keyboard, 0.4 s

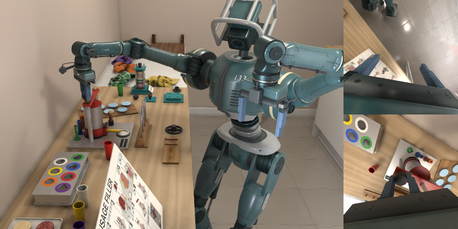R -367 587 1391, 0 100 0, -61 0 79, 32. L 245 437 851, 0 100 0, 68 0 -74, 110. Base. Camera 826, 0 43 90, 100 -1 0

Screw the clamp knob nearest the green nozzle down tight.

R> e45 x30
